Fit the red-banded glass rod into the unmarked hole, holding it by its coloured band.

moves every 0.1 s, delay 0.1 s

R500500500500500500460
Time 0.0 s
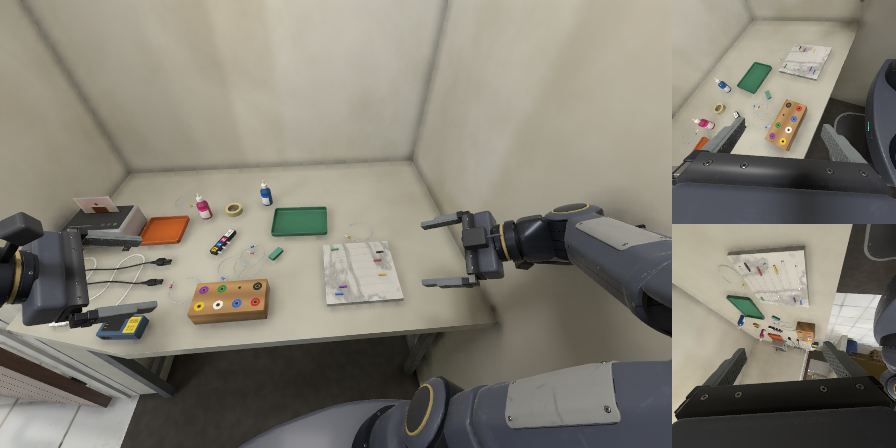C544 R542607338424558529490534407110e560535258 L422592314550568554547530417110e423539212

R497501505499499499460
R491504513497499498460 L500499499
R486511525494498497500
R483518537492497496500
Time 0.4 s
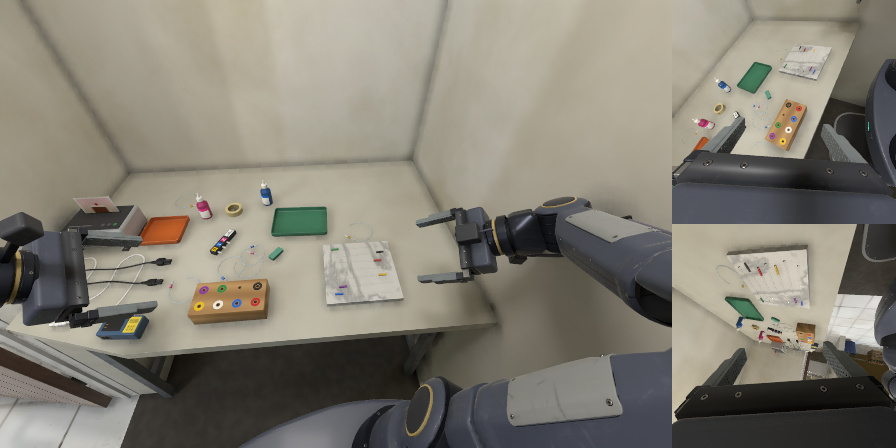C544 R540608342425560527492531405103e561535260 L421592314550568554547530417110e423539212

R484524544491497495460
R488528544490497494460
R493532540490497494460
R497538538490496495461
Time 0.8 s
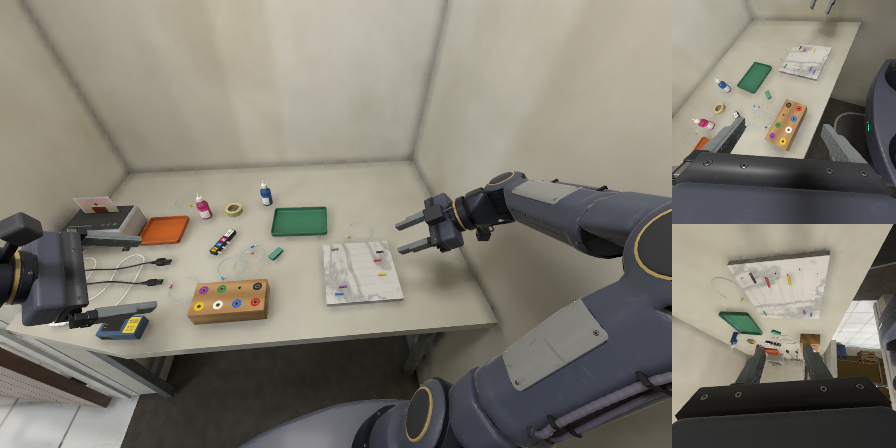C544 R534618359428569514499518402046e570539279 L421592314550568554547530417110e423539212

R502543532491497495500
R508548526491497494500
R511543516492497495500
R511534507494498496500
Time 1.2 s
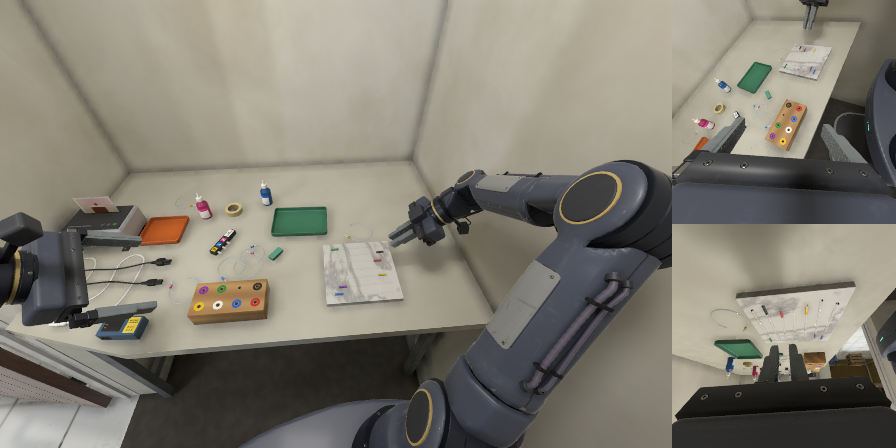C544 R535637371434575500505504400014e574548303 L421592314550568554547530417110e423539212

R508520501497499497500
R504509499
hold
hold
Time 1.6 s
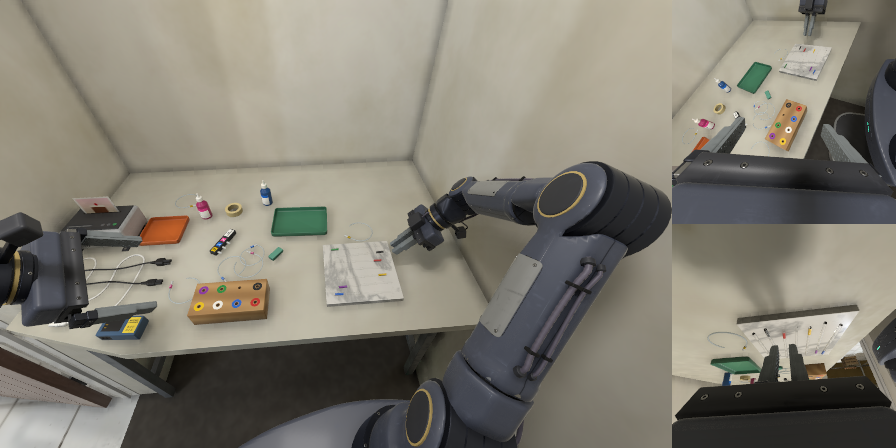C544 R537644372436577496507500400014e575554311 L422592314550568554547530417110e423539211

hold
hold
hold
R500498499
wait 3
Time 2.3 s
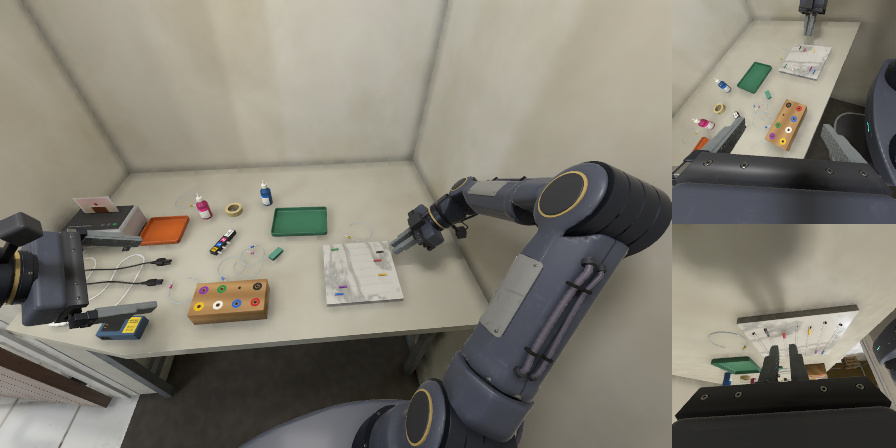C544 R537644372436577496507500400014e575553311 L422592314550568554547530417110e423539212

R493500498
R486502498
R481505498
R479508498
R480512498
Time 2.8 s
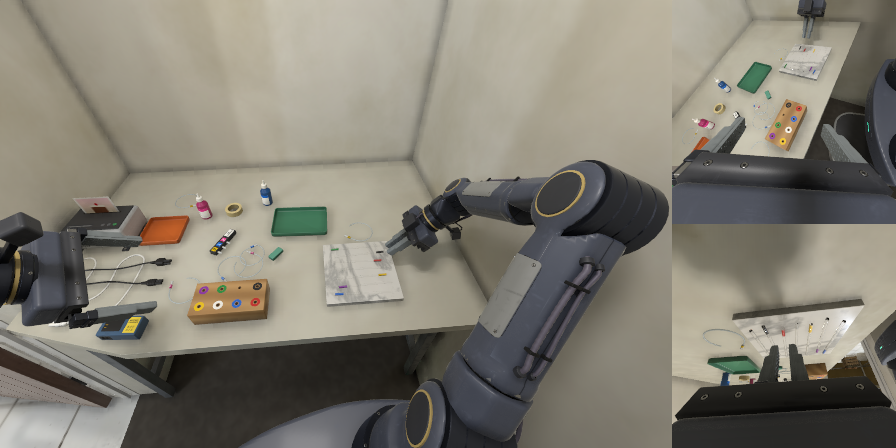C544 R533645372436577496507500400014e574553312 L422592314550568554547530417110e423539212

R484515498
R490516498
R496513499
R499510499
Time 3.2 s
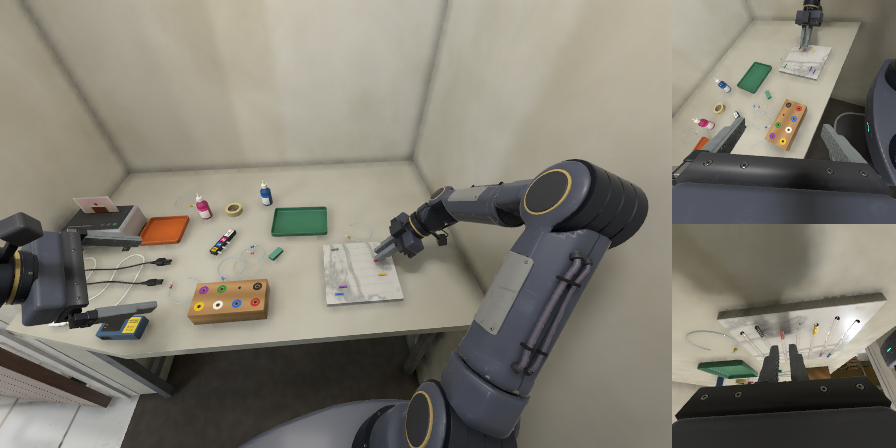C544 R526651371436577496507500400014e573555315 L422592314550568553547530417110e423539212

R500508499
R500506499
R500504499
R500502499
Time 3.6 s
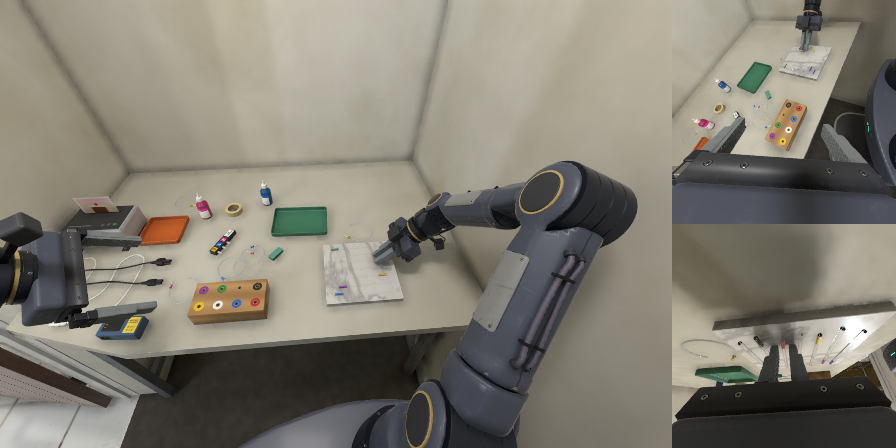C544 R526655371436577496507500400014e573557317 L422592314550568554547530417110e423539212

hold
hold
R500500499500500501486
hold
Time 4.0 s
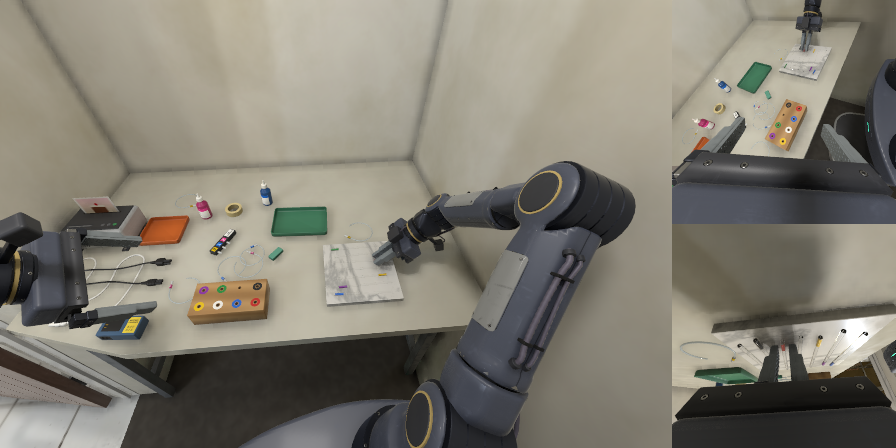C544 R526655371436577496507500400014e573557317 L422592314550568554547530417110e423539212

R500500499500500500500
hold
hold
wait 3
R500494500
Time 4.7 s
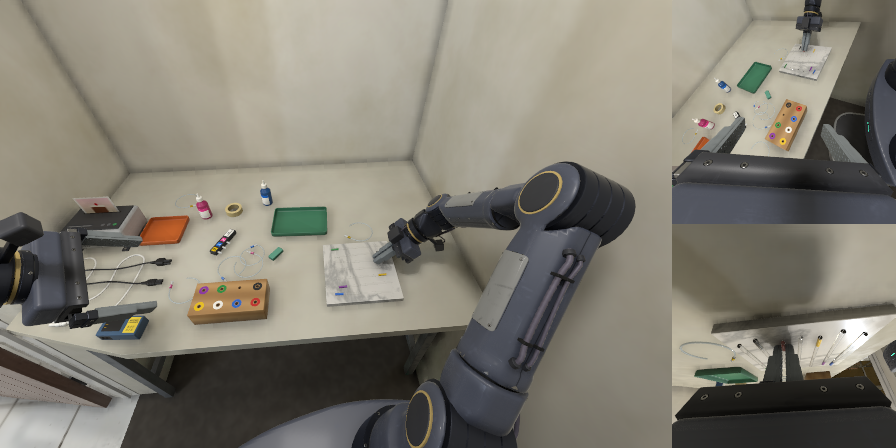C544 R526655371436576496507500400005e573557317 L422592314550568553547530417110e423539212

R500486500
R500472499
R500463499
R500463499
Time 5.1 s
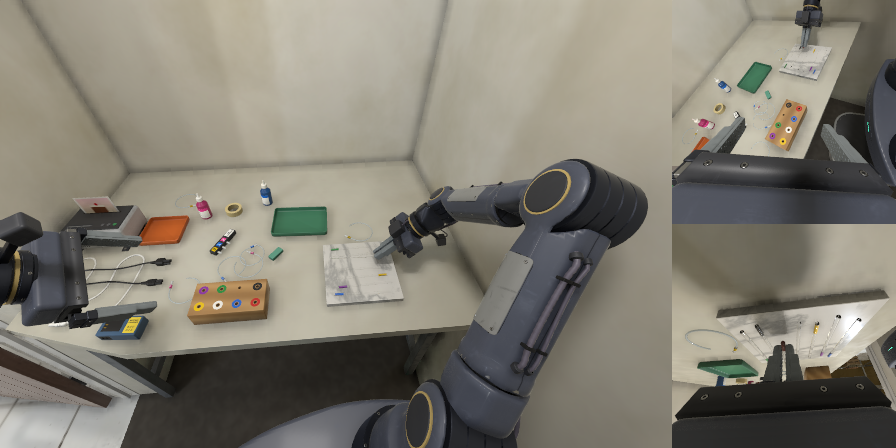C544 R526648371436577496507500400005e572555314 L422592314550568554547530417110e423539211

R500470499
R500483499
hold
hold
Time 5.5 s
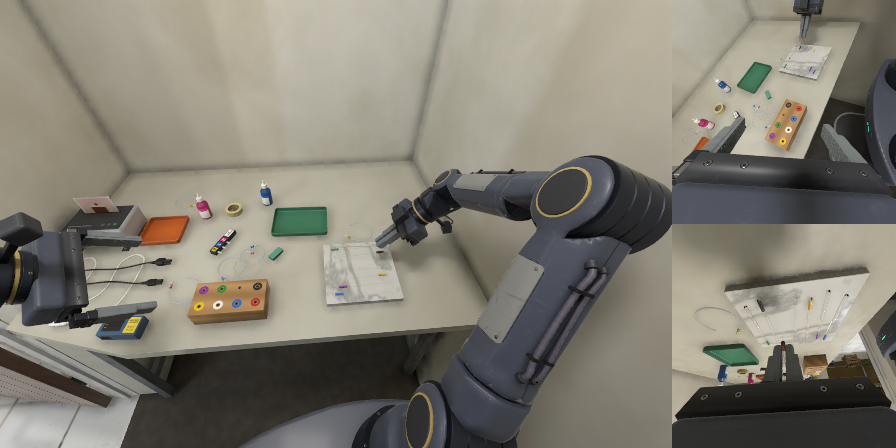C544 R526638371436577496507500400005e571550309 L422592314550568554547530417110e423539212

hold
R498493498503497499500
R495486497506494497500
R490479496510490496500
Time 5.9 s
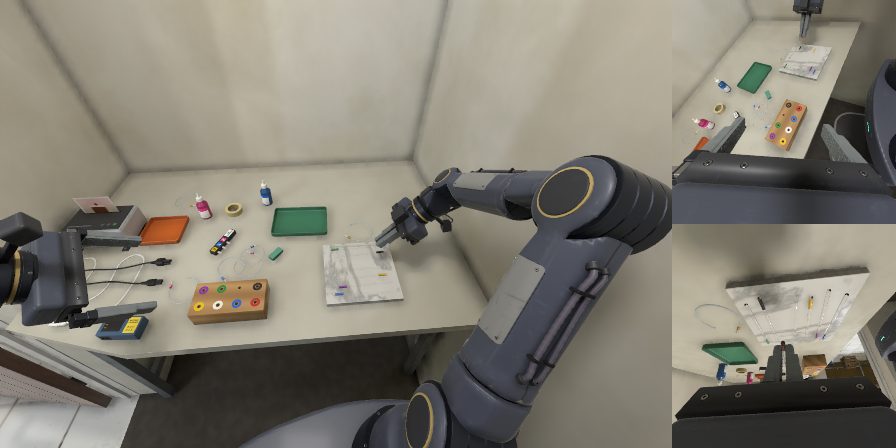C544 R525637371436577496509502400005e571550308 L422592314550568553547530417110e423539211

R487474495513488495500
R484473493514487494500
R481474492514486494500
R479475492514486494500
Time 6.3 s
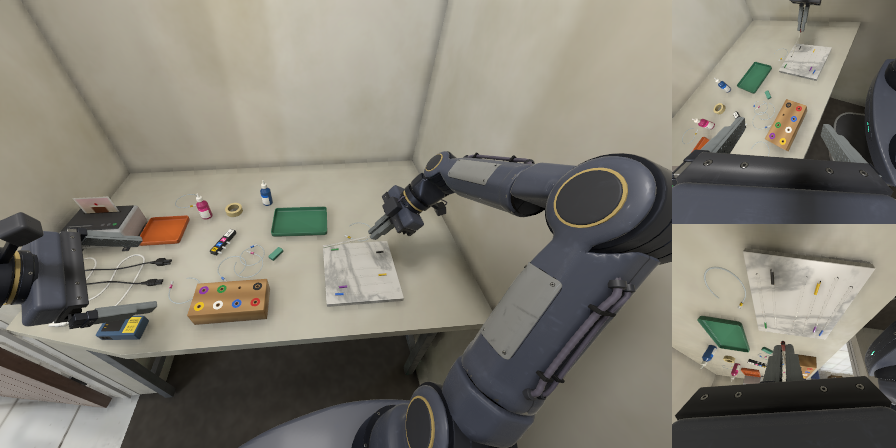C544 R520627369443582500527519405005e569545301 L422592314550568554547530417110e423539212

R478476492513487494500
R476477491513487494500
R474479490514486494500
R472480490514486495500
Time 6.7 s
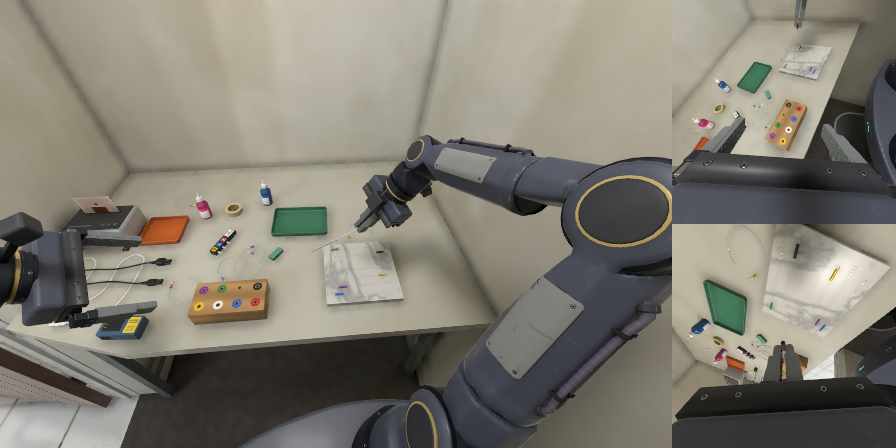C544 R510617366449586506546533418005e567541294 L422592314550568553547530417110e423539212

R472481489514486495500
R471483489514486494500
R470484489515486494500
R468485489515487494500
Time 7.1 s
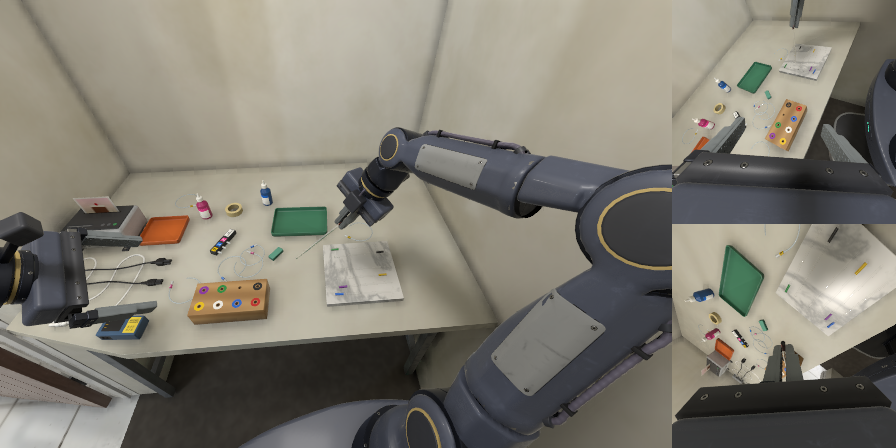C544 R499610362454588514564543437005e566539290 L422592314550568553547530417110e423539212

R468486489514487495500
R468488489514486494500
R468489489514486494500
R468491488514486494500
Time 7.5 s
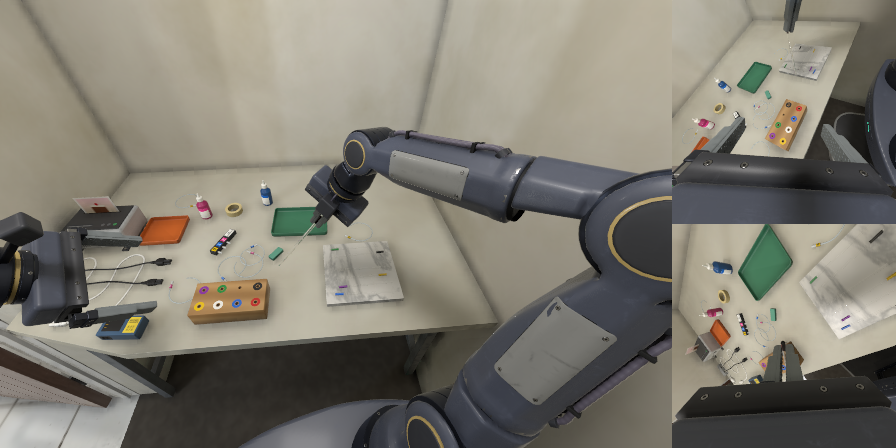C544 R486605358458588523578548460005e564539288 L422592314550568554547530417110e423539212

R467492488514486495500
R467494489514486494500
R468495489514486494500
R469496489514487494500
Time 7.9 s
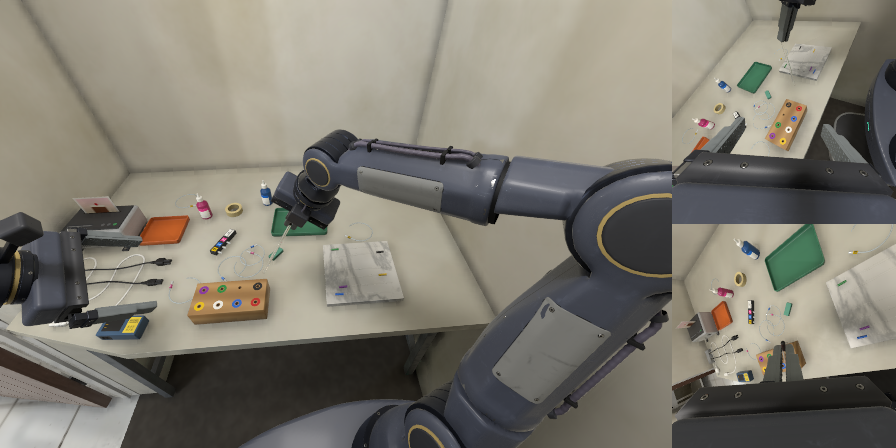C544 R472602353460586533587546486005e560538291 L422592314550568554547530417110e423539212

R471497489514487495500e489501510
R470499489515486495500
R472500491514486495500
R473502491514486494500
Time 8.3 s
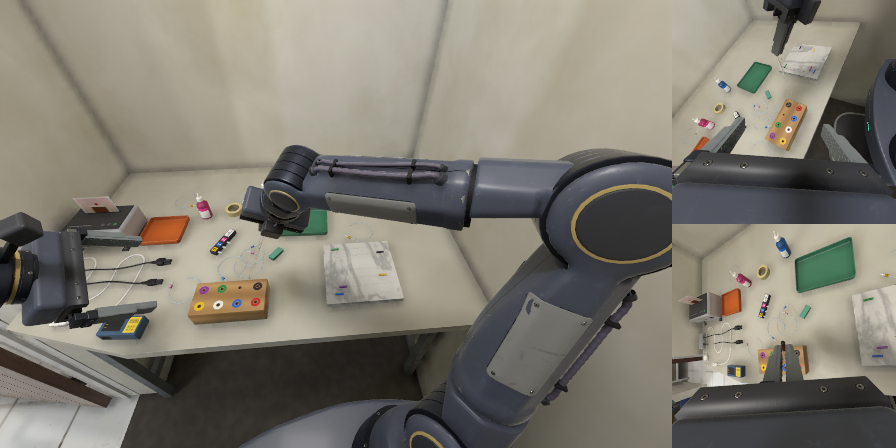C544 R460602349459581542591540512005e555538294 L422592314550568554547530417110e423539212

R474503491514487494500
R476504491514487494500
R477505492514486494500
R480507493515486494500
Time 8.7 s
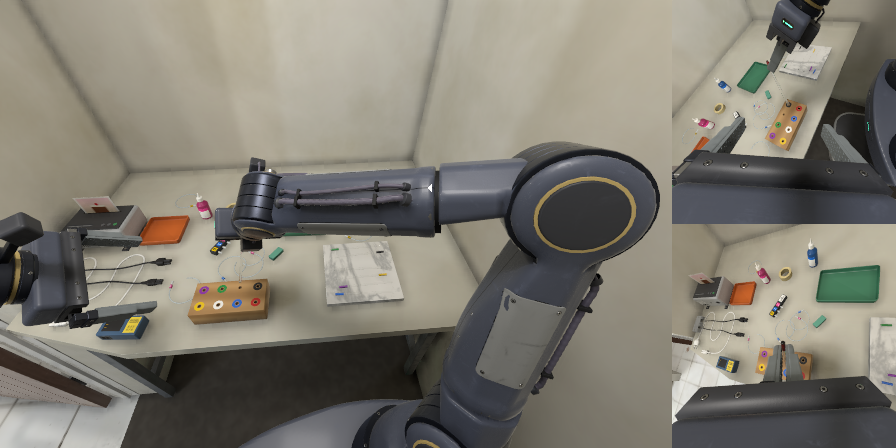C544 R449603345457576549589527536005e548539297 L422592314550568554547530417110e423539212

R482509493514486495500
R484510493514486495500
R486511495514487495500
R489510496512489495500
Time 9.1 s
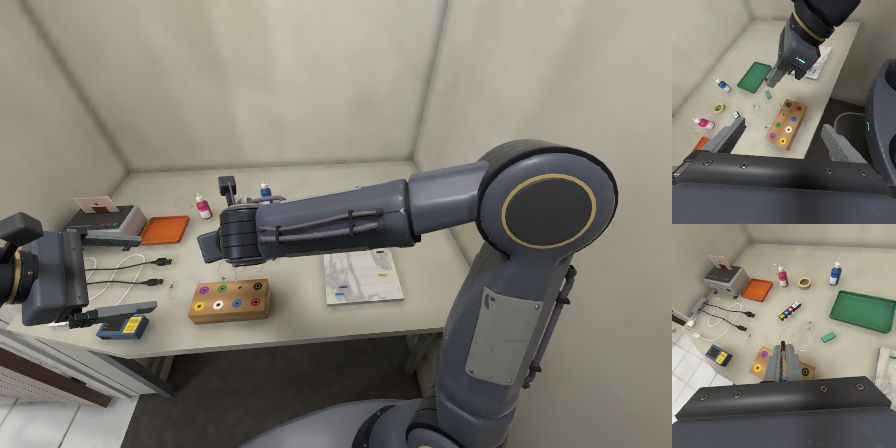C544 R441607343452569555581511557005e542539299 L422592314550568554547530417110e423539212

R493510497509491496500
R497509498505495498500
R500510499502498499500
R501506499
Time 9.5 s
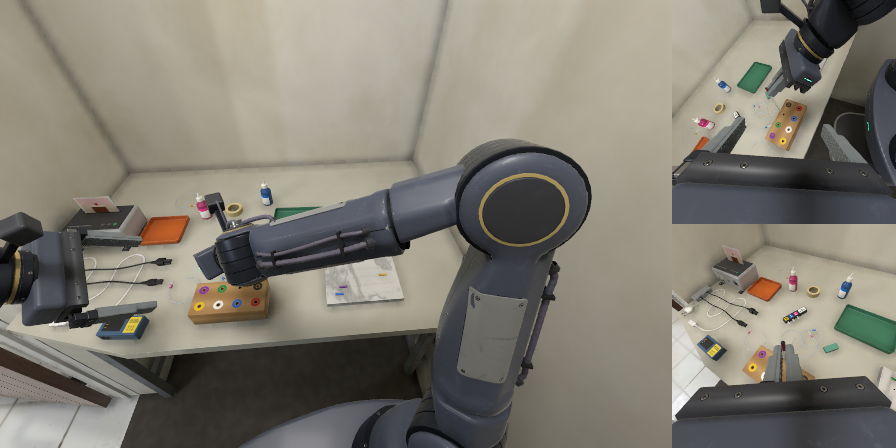C544 R438612342449565557575500566005e538539299 L422592314550568554547530417110e423539212

hold
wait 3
R502499500
hold
hold
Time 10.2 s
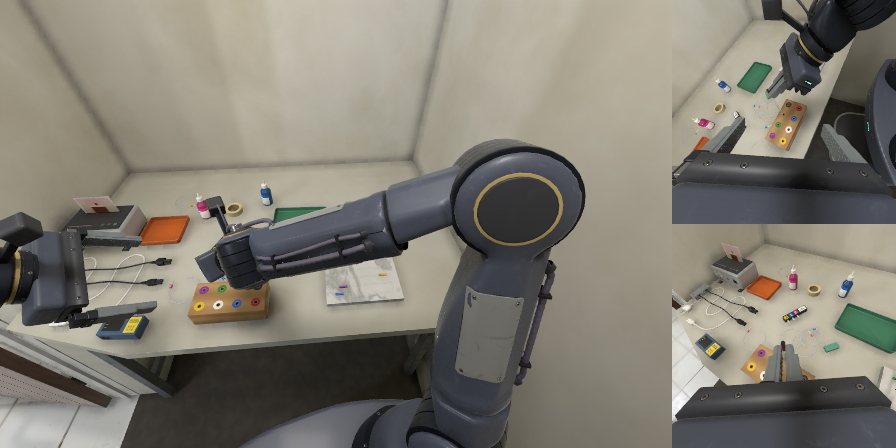C544 R439613342449565557575500566005e538539300 L422592314550568554547530417110e423539212

hold
R502501499
R502503499
R502505499501500500500
R501506498
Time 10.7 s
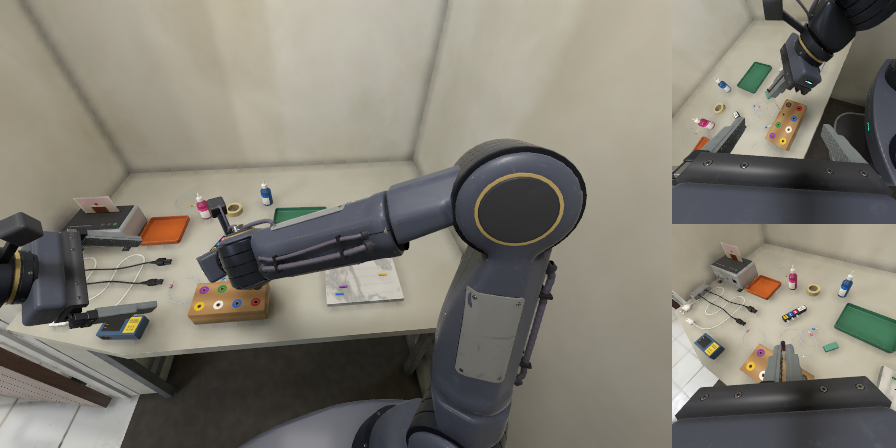C544 R439613342449565557575500566005e538539300 L422592314550568554547530417110e423539212

R501505498
R501505499
R501505500
R501506500
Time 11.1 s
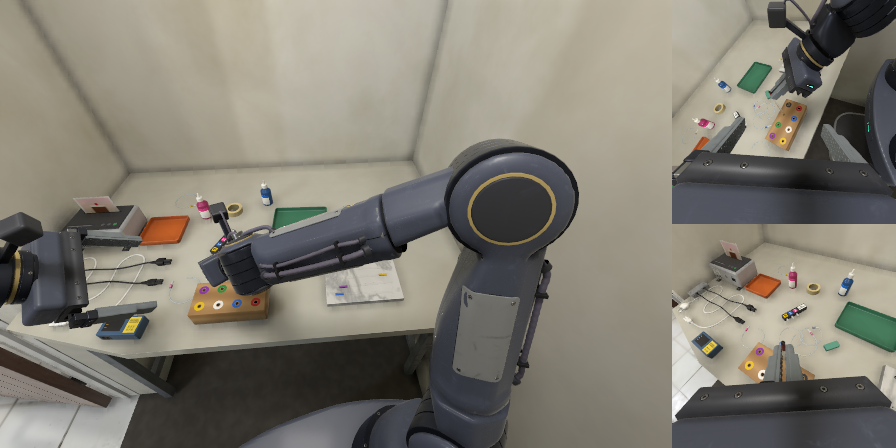C544 R439616342449564557575500566005e536540300 L422592314550568554547530417110e423539212

hold
R501501499
hold
hold
R501504499
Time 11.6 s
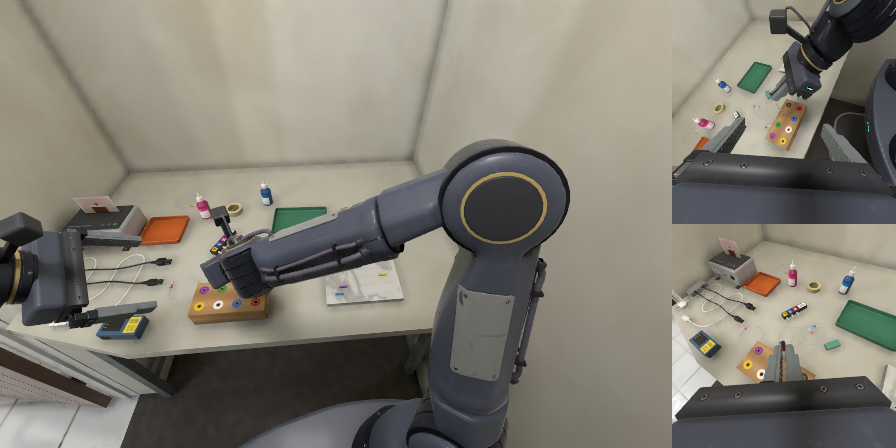C544 R439618342449564557575500566005e536540301 L422592314550568554547530417110e423539212

R501510499
R501514499
R501514499
R501512499
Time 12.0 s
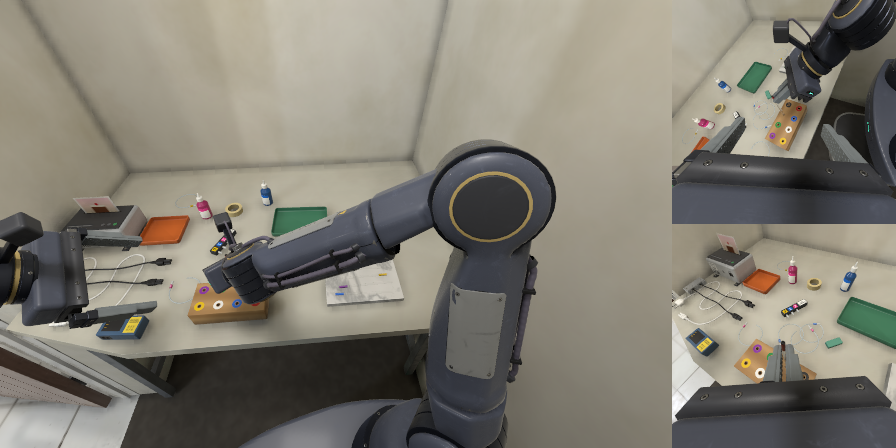C544 R439622342449564557575500566005e534540302 L422592314550568554547530417110e423539212

R501510499
R501508499
R501506499
hold
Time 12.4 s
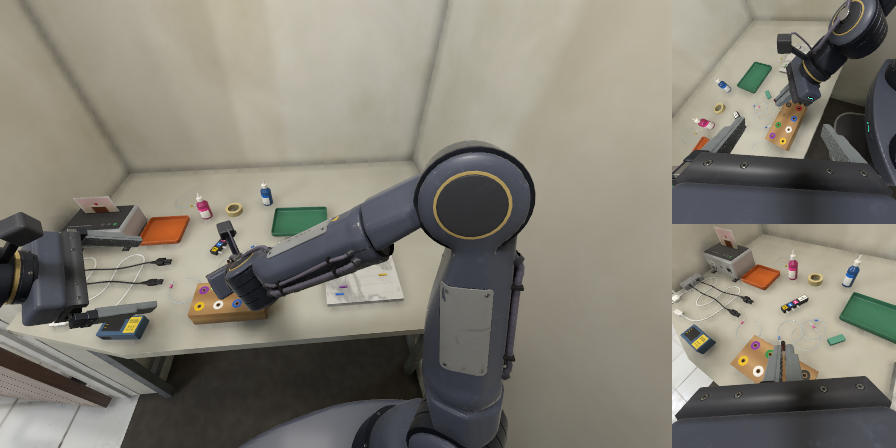C544 R439626342449564557575500566005e531541303 L422592314550568554547530417110e424539212

hold
hold
R501501500500500500530
hold
hold
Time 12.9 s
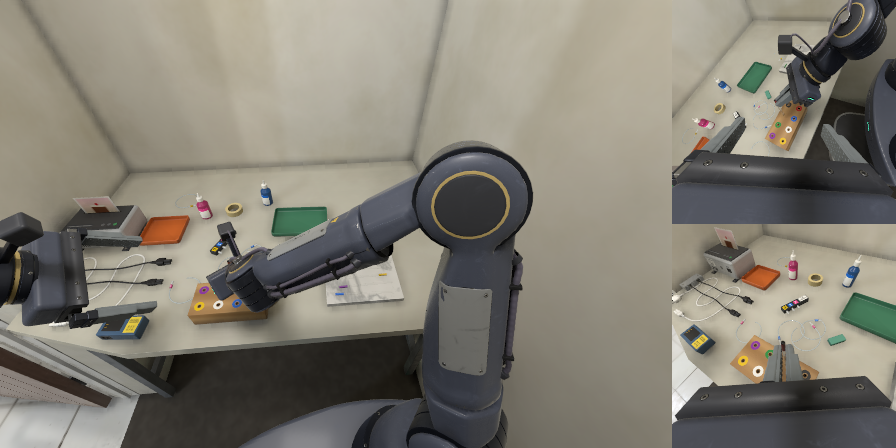C544 R439626342449564558575500566005e531542303 L422592314550568554547530417110e423539212

hold
hold
hold
hold
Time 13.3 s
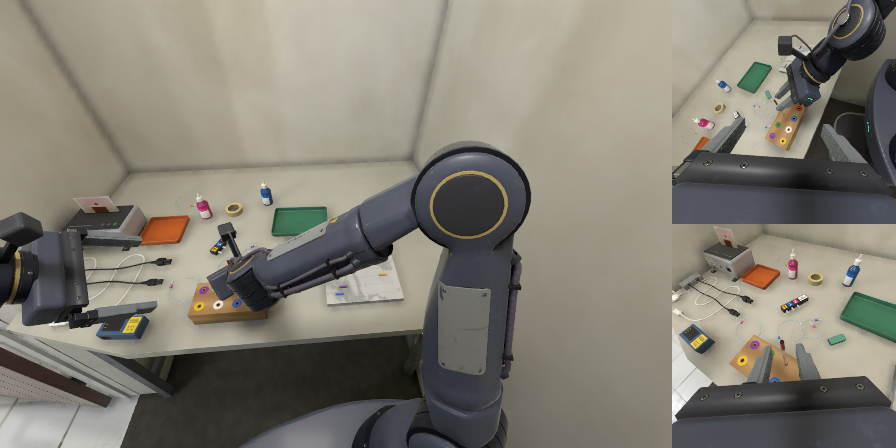C544 R439627342449564558575500566035e531542303 L422592314550568554547530417110e424539212

hold
R503496497
R506490494
R510482488
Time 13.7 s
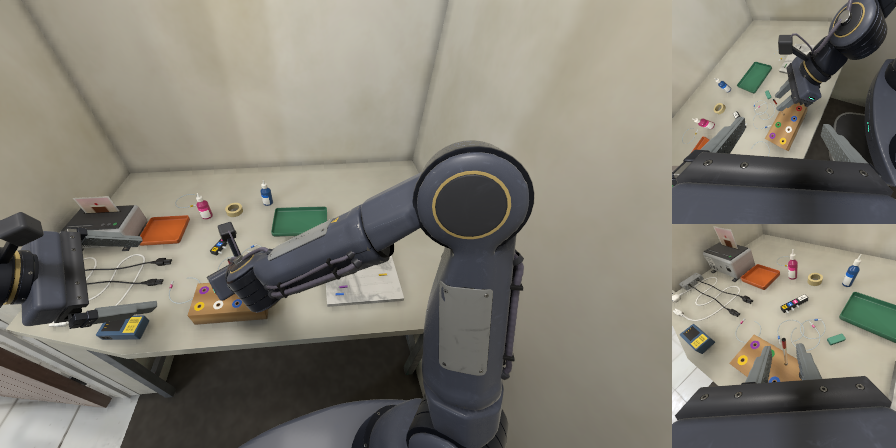C544 R439626342449564558575500566035e531541303 L422592314550568554547530417110e424539212

R514474483
R517469480
R518466479
R517470481
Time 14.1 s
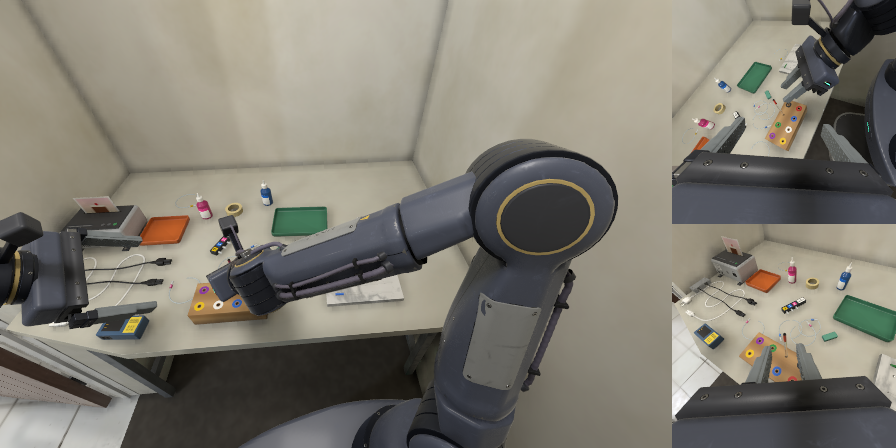C544 R445615335449564558575500566035e540538297 L422592314550568554547530417110e424539212

R512477485
R507487492
R503494497
hold
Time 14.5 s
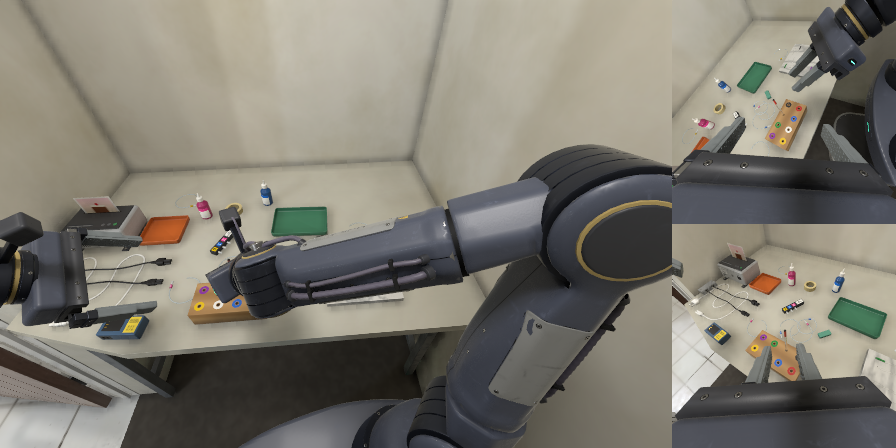C544 R449607330449564558575500566035e549536290 L422592314550568554547530417110e423539212

hold
hold
R501500499
hold
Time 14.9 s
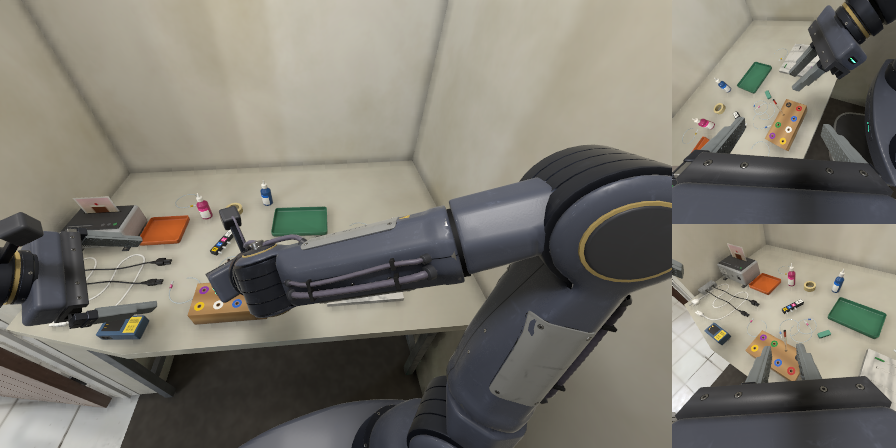C544 R449607331449564558575500566035e550536290 L422592314550568554547530417110e423539212

hold
hold
hold
hold
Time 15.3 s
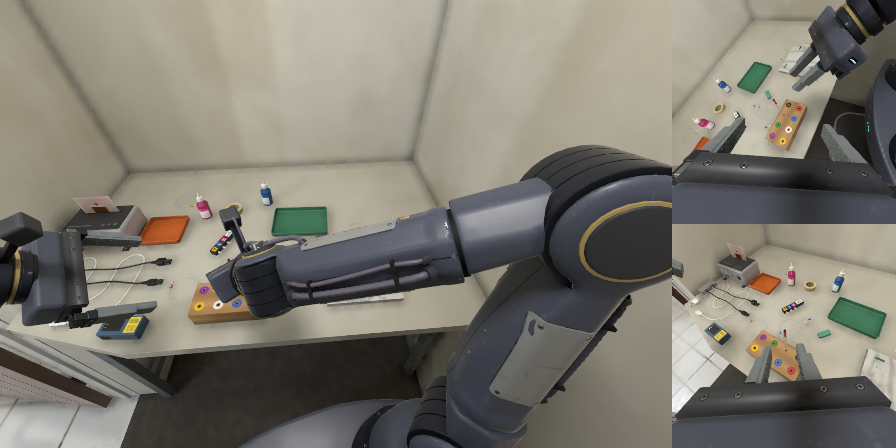C544 R449607330449564558575500566035e550536290 L422592314550568554547530417110e423539212

done
